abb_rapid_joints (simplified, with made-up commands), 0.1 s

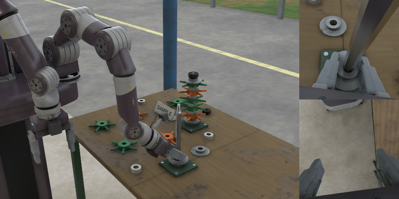R joints -37 22 26 104 0 28 37, 349 25 180, 0 0 -100, 0 100 0, 94. L joints 13 48 45 83 -111 49 -5, 420 433 54, 16 76 -63, 98 -20 1, 36. Torso joints 774. Base. Camera 1242 -243 731, -76 52 -40, 57 82 -2
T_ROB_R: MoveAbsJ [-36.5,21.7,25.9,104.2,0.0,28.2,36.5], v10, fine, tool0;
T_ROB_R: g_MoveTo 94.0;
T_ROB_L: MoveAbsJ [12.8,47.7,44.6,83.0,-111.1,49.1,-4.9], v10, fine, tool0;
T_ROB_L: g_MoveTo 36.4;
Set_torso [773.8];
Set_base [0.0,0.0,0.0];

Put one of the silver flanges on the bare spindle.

T_ROB_L: MoveAbsJ [12.7,47.6,44.4,83.1,-110.8,49.0,-5.1], v10, fine, tool0;
T_ROB_L: g_MoveTo 52.4;
Set_base [0.1,0.0,0.0];
